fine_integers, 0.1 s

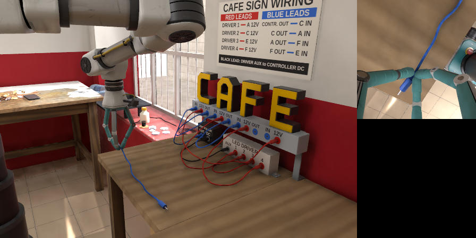R 384 37 51, 0 0 -100, -100 6 0, 0, tips 0 -10 199, 2 2 199, -5 4 197. Base. Camera 54 -809 433, 54 78 -30, 82 -57 0
38449,3740,5076,-21506,22856,-50,9,0,-1028,19891,183,168,19926,-543,370,19741,0,0,0

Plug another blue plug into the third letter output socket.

41937,-843,9206,-19335,24723,-28,691,0,366,19389,-1522,-854,19028,670,-353,19231,-3,-3,1
